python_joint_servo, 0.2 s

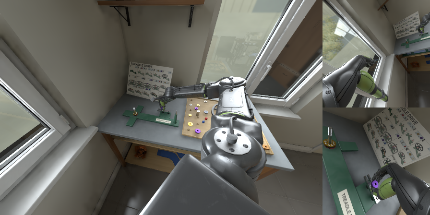R joints 76 80 -99 94 48 -46 64, 475 -519 69, -1 -4 -100, 88 -47 1, 18, tips 15 29 124, 24 60 125, 6 63 125, -10 43 56, -22 42 50. L joints 116 85 -31 130 -54 102 -143, 205 271 500, 24 -11 -97, -87 43 -26, 96, tips 15 12 123, 21 -106 124, 4 -106 125, -13 -107 122, -28 -104 102. Torso joints 401. Base. Head -48 42. Camera 76 -62 617, 50 -55 -67, -74 -67 0
right.servo_j([1.320, 1.392, -1.722, 1.639, 0.842, -0.803, 1.116])
right.gripper.move(0.018)
right.move_thumb(0.015, 0.029, 0.124)
right.move_index(0.024, 0.060, 0.125)
right.move_middle(0.006, 0.063, 0.125)
right.move_ring(-0.010, 0.043, 0.056)
right.move_little(-0.022, 0.042, 0.050)
left.servo_j([2.023, 1.477, -0.545, 2.270, -0.939, 1.780, -2.488])
left.gripper.move(0.096)
left.move_thumb(0.015, 0.012, 0.123)
left.move_index(0.021, -0.106, 0.124)
left.move_middle(0.004, -0.106, 0.125)
left.move_ring(-0.013, -0.107, 0.122)
left.move_little(-0.028, -0.104, 0.102)
torso.move(0.401)
base.move(0.000, 0.000, 0.000)
head.move(-0.836, 0.734)

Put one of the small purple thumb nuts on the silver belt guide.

right.gripper.move(0.003)
right.move_thumb(0.015, 0.037, 0.122)
right.move_index(0.023, 0.056, 0.124)
right.move_middle(0.006, 0.059, 0.124)
right.move_little(-0.021, 0.041, 0.051)
